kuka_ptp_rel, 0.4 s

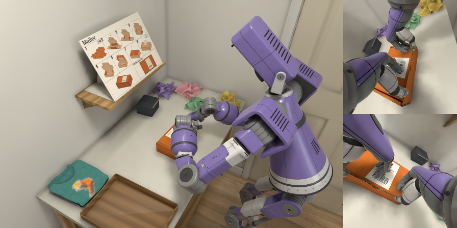R joints 44 3 -40 111 -4 -100 39, 449 13 860, -10 0 -99, 99 1 -10, 15, tips 15 32 124, 21 61 125, 4 62 125, -12 63 122. L joints 58 46 -48 116 52 -72 7, 442 123 865, -8 10 -99, -69 71 13, 62, tips 15 -9 124, 21 -84 125, 4 -87 126, -12 -85 122. Torso joints 449. Base. Camera -99 953 1875, 46 -62 -64, -80 -60 1

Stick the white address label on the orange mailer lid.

R: PTP_REL {A1 0.00, A2 0.02, A3 0.04, A4 -0.05, A5 0.05, A6 0.05, A7 -0.01}
R: GRIP(17.0)
L: PTP_REL {A1 0.00, A2 -3.51, A3 -1.79, A4 1.98, A5 -4.02, A6 -2.60, A7 4.07}
L: GRIP(60.5)
L: SET_middle({middle_x 0.5, middle_y 1.1, middle_z -0.4})
